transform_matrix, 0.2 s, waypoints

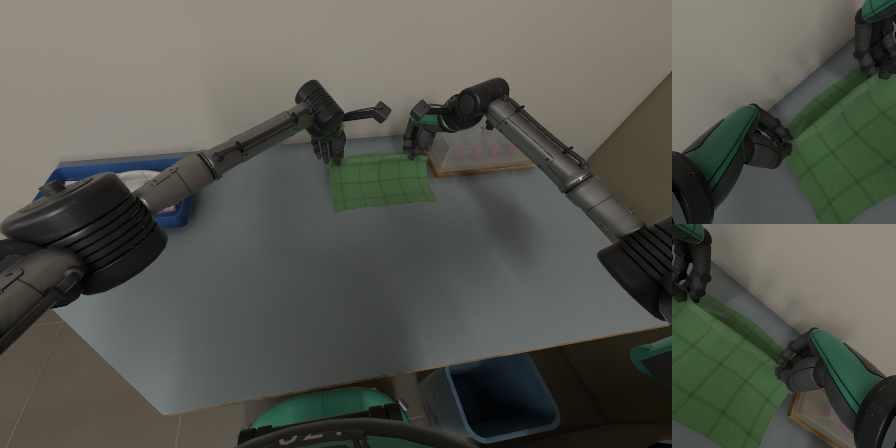R 635 -284 49, 0 7 -100, 99 13 1, 0, tips 17 43 123, 21 56 125, 3 48 125, -13 47 122, -28 50 110. L 636 -99 49, -1 -9 -100, -99 16 0, 0, tips 15 -43 122, 22 -56 126, 4 -56 125, -12 -49 122, -28 -52 109. Base. Head -9 46. Camera 131 -12 471, 60 -10 -80, -15 -99 2
right matrix: -0.128 0.992 -0.004 0.635 0.989 0.128 0.074 -0.284 0.074 0.005 -0.997 0.049; gripper: 0.000; thumb: 0.017 0.043 0.123; index: 0.021 0.056 0.125; middle: 0.003 0.048 0.125; ring: -0.013 0.047 0.122; little: -0.028 0.050 0.110
left matrix: -0.156 -0.988 -0.009 0.636 -0.984 0.156 -0.087 -0.099 0.087 -0.005 -0.996 0.049; gripper: 0.000; thumb: 0.015 -0.043 0.122; index: 0.022 -0.056 0.126; middle: 0.004 -0.056 0.125; ring: -0.012 -0.049 0.122; little: -0.028 -0.052 0.109
base: 0.000 0.000 0.000
head: -0.150 0.801

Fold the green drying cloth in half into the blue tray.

right matrix: -0.129 0.992 -0.005 0.634 0.989 0.129 0.074 -0.283 0.074 0.005 -0.997 0.057; thumb: 0.018 0.062 0.113; index: 0.020 0.045 0.120; middle: 0.005 0.041 0.121
left matrix: -0.156 -0.988 -0.011 0.636 -0.984 0.156 -0.086 -0.097 0.086 -0.003 -0.996 0.056; thumb: 0.018 -0.063 0.114; index: 0.020 -0.040 0.120; middle: 0.004 -0.050 0.122; ring: -0.012 -0.050 0.122; little: -0.028 -0.051 0.109
head: -0.153 0.801
